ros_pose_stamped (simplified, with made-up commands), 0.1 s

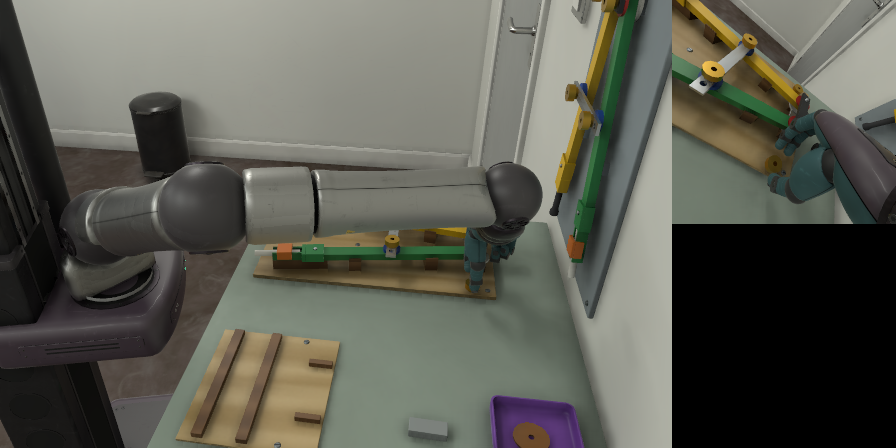R 627 -102 37, 0 0 -100, 31 95 0, 31, tips 15 24 125, 24 70 125, 7 70 126, -10 40 66, -21 39 60. Base. Camera 335 -785 593, 9 83 -54, 99 -12 -1
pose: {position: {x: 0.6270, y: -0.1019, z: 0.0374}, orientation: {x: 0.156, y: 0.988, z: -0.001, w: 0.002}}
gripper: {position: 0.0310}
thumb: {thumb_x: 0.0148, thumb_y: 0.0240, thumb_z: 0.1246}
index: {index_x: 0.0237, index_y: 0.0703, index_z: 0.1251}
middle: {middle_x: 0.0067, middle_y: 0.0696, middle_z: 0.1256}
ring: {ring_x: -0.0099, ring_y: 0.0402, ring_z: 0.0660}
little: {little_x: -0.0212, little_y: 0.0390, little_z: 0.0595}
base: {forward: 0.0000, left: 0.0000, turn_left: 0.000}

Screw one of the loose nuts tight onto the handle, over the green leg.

pose: {position: {x: 0.6269, y: -0.1021, z: 0.0251}, orientation: {x: 0.156, y: 0.988, z: 0.000, w: 0.002}}
gripper: {position: 0.0231}
thumb: {thumb_x: 0.0148, thumb_y: 0.0289, thumb_z: 0.1246}
index: {index_x: 0.0237, index_y: 0.0664, index_z: 0.1261}
middle: {middle_x: 0.0067, middle_y: 0.0637, middle_z: 0.1256}
ring: {ring_x: -0.0099, ring_y: 0.0403, ring_z: 0.0659}
little: {little_x: -0.0207, little_y: 0.0390, little_z: 0.0587}
base: {forward: -0.0001, left: -0.0001, turn_left: 0.000}
